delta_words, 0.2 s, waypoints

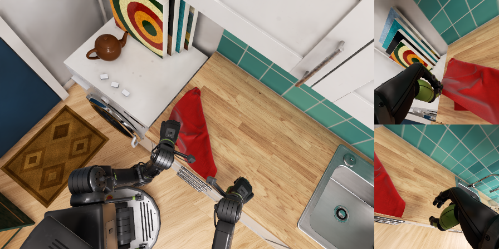R 279 963 42, 0 100 -1, 79 0 62, 31, tips 15 24 124, 23 70 126, 6 70 125, -10 40 66, -22 39 60. L 47 1025 291, 4 95 30, -21 30 -93, 0, tips 15 -37 123, 23 -43 123, 6 -43 123, -10 -43 56, -22 -42 51. Camera 2083, 10 95 29, 99 -10 0

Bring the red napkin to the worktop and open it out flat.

R right 0 open 1t500500500i500501500m500501501r500500500l501500500 L right 12 up 11 away 1 tipaway 1 cw 2t502486495i498504498m499504497r500500500l500500500
